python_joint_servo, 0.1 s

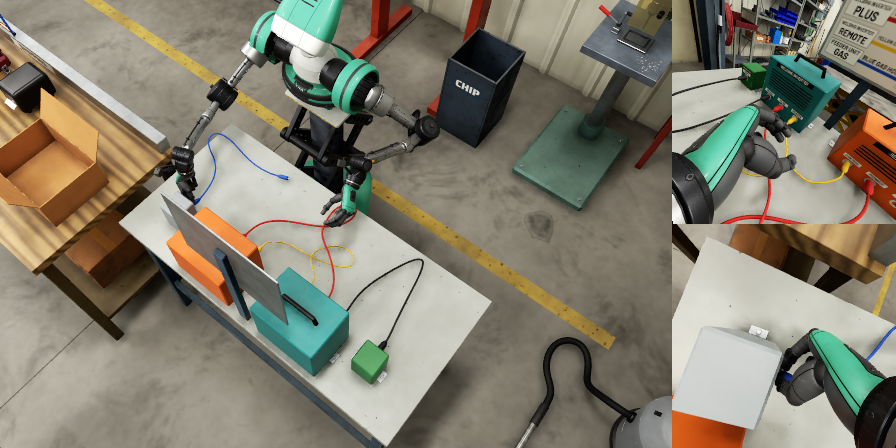R joints 67 7 -40 49 35 -93 128, 661 -99 68, 26 57 -78, -11 -78 -61, 7, tips 12 30 121, 24 45 124, 6 59 125, -10 41 65, -21 39 59. L joints -36 49 41 137 32 -51 102, 446 401 195, 71 -42 -57, -51 -86 -1, 28, tips 15 -26 124, 24 -69 125, 6 -68 125, -10 -40 66, -22 -39 59. Torso joints 290. Base. Camera 1189 1076 1936, -37 -32 -87, -63 77 -1
right.servo_j([1.167, 0.129, -0.703, 0.856, 0.605, -1.629, 2.232])
right.gripper.move(0.007)
right.move_thumb(0.012, 0.030, 0.121)
right.move_index(0.024, 0.045, 0.124)
right.move_middle(0.006, 0.059, 0.125)
right.move_ring(-0.010, 0.041, 0.065)
right.move_little(-0.021, 0.039, 0.059)
left.servo_j([-0.635, 0.855, 0.723, 2.386, 0.558, -0.885, 1.775])
left.gripper.move(0.028)
left.move_thumb(0.015, -0.026, 0.124)
left.move_index(0.024, -0.069, 0.125)
left.move_middle(0.006, -0.068, 0.125)
left.move_ring(-0.010, -0.040, 0.066)
left.move_little(-0.022, -0.039, 0.059)
torso.move(0.290)
base.move(0.000, 0.000, 0.000)

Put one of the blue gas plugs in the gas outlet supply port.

right.servo_j([1.170, 0.125, -0.703, 0.848, 0.605, -1.624, 2.231])
right.gripper.move(0.001)
right.move_thumb(0.014, 0.035, 0.121)
right.move_index(0.025, 0.045, 0.124)
right.move_middle(0.006, 0.057, 0.124)
right.move_ring(-0.010, 0.041, 0.063)
right.move_little(-0.021, 0.039, 0.057)
left.servo_j([-0.634, 0.857, 0.721, 2.384, 0.558, -0.885, 1.775])
left.move_thumb(0.014, -0.026, 0.124)
left.move_index(0.023, -0.069, 0.125)
left.move_ring(-0.010, -0.040, 0.065)
left.move_little(-0.021, -0.039, 0.060)
